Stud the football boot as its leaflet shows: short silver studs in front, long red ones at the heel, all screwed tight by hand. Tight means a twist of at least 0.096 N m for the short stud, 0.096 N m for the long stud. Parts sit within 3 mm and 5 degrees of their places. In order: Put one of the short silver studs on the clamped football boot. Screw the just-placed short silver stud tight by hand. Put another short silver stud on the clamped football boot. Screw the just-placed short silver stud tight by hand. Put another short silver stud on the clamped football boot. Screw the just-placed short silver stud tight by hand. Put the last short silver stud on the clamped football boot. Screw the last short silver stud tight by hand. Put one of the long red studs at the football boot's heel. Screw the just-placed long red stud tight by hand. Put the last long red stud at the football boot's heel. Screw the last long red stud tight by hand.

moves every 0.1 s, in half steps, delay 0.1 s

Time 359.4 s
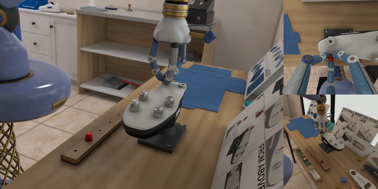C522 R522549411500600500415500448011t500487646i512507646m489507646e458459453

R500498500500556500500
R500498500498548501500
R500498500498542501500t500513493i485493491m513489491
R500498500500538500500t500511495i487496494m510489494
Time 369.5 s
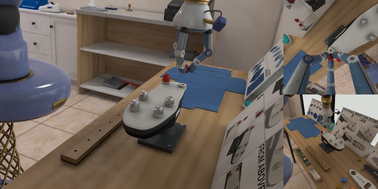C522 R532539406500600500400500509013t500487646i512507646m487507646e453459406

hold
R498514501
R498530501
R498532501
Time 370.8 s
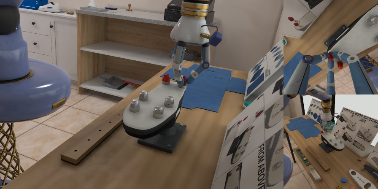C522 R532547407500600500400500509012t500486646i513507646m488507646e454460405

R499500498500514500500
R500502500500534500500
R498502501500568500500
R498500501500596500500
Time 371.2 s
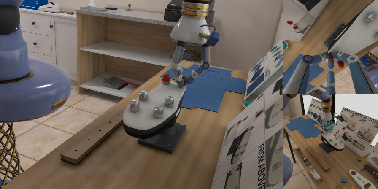C522 R532547406500600500402500521012t500487646i513507646m488508646e455460406

R498500501500608500500
R500502500498612501500
R500502500498612501500m504496498
R500500500498612501500
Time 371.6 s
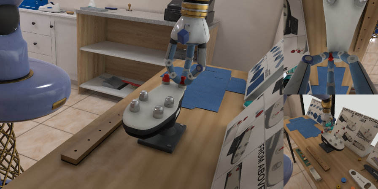C522 R532547406500600500444500583012t500486646i513506646m488508646e455459410

R500500500497612500500
R501502502497612500500
R500500500500612500500
R500500500500612500500
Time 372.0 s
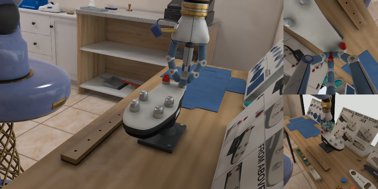C522 R532547406500600499525501597013t500486646i513506646m488507646e456457416

R500502500500612500500
R500502500500612500500
R500500500498612501500
R500500500498612501500
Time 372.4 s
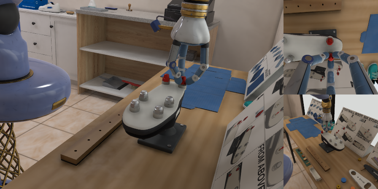C522 R532547406500600500589500546013t500486646i513506646m488507646e457457420

R500502500498612501500
R500500500499612498500
R500500500499612498500
R500500500500610500500
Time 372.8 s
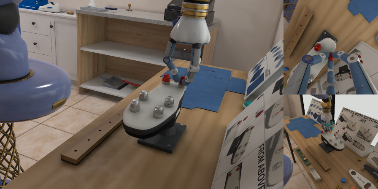C522 R532547407500600500594500465012t500486646i513506646m488507646e458457425

R500500500498612501500
R500500500498612501500
R500502500500612500500i493498497
R500500500499612498500
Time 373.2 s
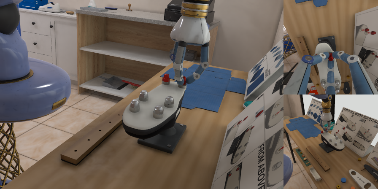C522 R532547407500600500537500407012t500486646i513506646m488507646e459457430

R500500500497612500500
R499500498498612501500
R499500498500612500500
R499500498500612500500
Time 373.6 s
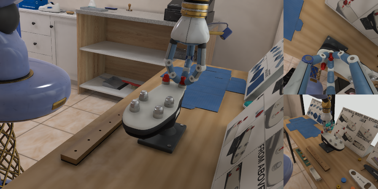C522 R532547407500600500456500410012t500486646i512507646m488507646e460458434

R499500498498612501500
R500500500498612501500
R500500500498610501500
R500500500498608501500
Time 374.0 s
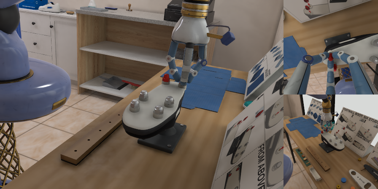C522 R532547406500600500404500473012t500486646i512507646m487507646e462460439

R500500500497590500500
R497502500498572501500e513518536
R496504498500564503500e534552575
R500498500500550500500e544576593
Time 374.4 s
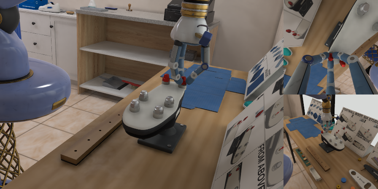C522 R532547406500600500408500540012t500486646i512507646m487507646e464462445

R501490502499526498500i496498498m506497497e527554563
R501488502e509520521
Rt500504498m503498498
hold
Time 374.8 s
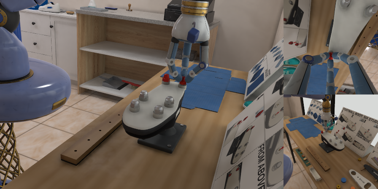C522 R532546406500600500420500560009t500488646i510507646m488505645e470472458

hold
Rt500502499i498498499m502499499
Rt500501500i499500500m501500500
Rt500499500i501500500m499500500
Rt500498500i501501500m498501500
Rt500498500i502501500
Rt500497500i503502500m497502500
Rt500497500
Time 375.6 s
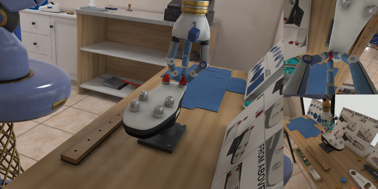C522 R532545407500600500420500560013t500486646i512508646m487506645e470473458

Rt500496500i503502500m498502501
Rm498502501
Rt500498501i502501501
R500500500500482500500m499502501
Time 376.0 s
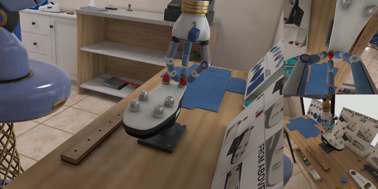C522 R532545406500600500420500560020t500482646i515509646m484508646e470473458

R500502500500440500500
R500504500500404500500
R500502500502390499500
R500500500502388499500
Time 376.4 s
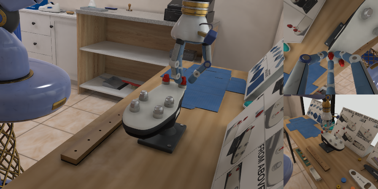C522 R532546407500600500401500514023t500481647i517510647m484510647e469470456

R499500498500390500500e491482482
R500498500500388500500
R498498501502388499500
R499498498502388499500
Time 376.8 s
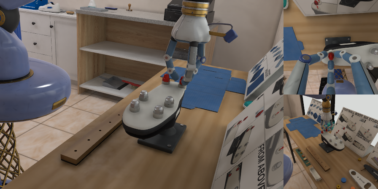C522 R532546407500600500424500436023t500481647i517510647m484510647e466466451

R499500498500388500500
R500500500500388500500
R500500500503388500500e492490478
R500498500503390500500
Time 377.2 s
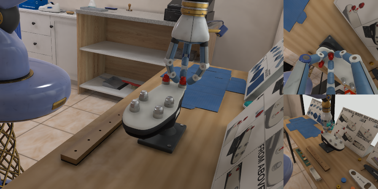C522 R532546407500600500497500400023t500481647i517510647m484510647e464462445

R501500502502388499500
R500500500500388500500
R500498500500388500500
R500500500503388500500
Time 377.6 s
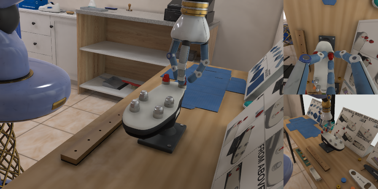C522 R532546407500600499572500431023t500481647i517510647m484510647e462460440

R500500500503388500500
R500500500500388500500e493496482
R498500501500388500500
R498498501501388502500
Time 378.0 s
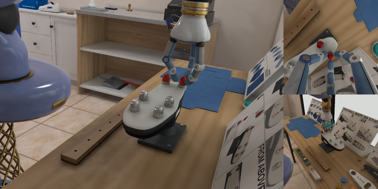C522 R532546407500600500600500507023t500481647i517510647m484510647e460458435

R500498497503388500500
R502500499502388499500
R500500500500388500500
R498500501500390500500e497498484
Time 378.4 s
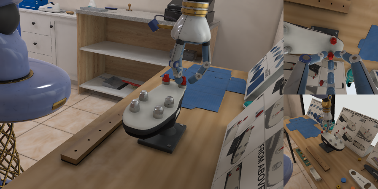C522 R532546407500600500561500579023t500481647i517510647m484510647e459457429

R500500500501388502500
R500500500503388500500
R499500498502388499500
R499502498502390499500
